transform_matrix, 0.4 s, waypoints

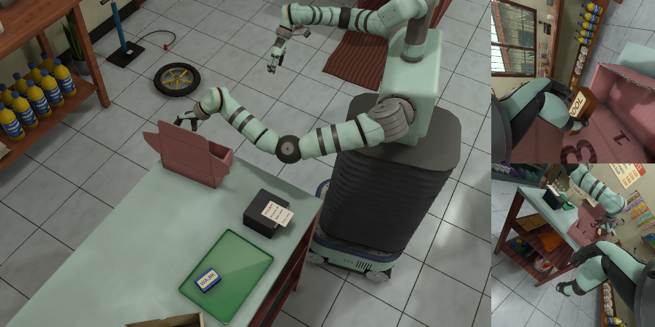R 493 -102 969, 2 10 -100, 26 96 10, 44, tips 13 11 105, 18 67 105, 3 67 106. L 713 317 946, 9 52 -85, -99 17 0, 33, tips 12 -14 104, 17 -60 105, 3 -60 105. Base. Camera 218 1237 2180, 17 -57 -80, -95 -30 2
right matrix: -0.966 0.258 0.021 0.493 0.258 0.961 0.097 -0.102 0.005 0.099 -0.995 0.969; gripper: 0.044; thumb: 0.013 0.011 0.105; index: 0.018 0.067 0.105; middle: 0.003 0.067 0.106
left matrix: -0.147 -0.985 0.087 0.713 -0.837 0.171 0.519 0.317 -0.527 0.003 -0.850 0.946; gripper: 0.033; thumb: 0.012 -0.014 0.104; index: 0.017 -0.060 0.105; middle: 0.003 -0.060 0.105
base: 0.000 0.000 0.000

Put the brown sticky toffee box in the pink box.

right matrix: -0.966 0.258 0.020 0.493 0.258 0.961 0.098 -0.102 0.006 0.099 -0.995 0.969; gripper: 0.043; index: 0.018 0.068 0.105; middle: 0.003 0.068 0.105
left matrix: -0.125 -0.989 0.073 0.717 -0.841 0.145 0.522 0.314 -0.527 0.004 -0.850 0.847; gripper: 0.018; thumb: 0.012 -0.027 0.102; index: 0.017 -0.053 0.104; middle: 0.003 -0.056 0.104
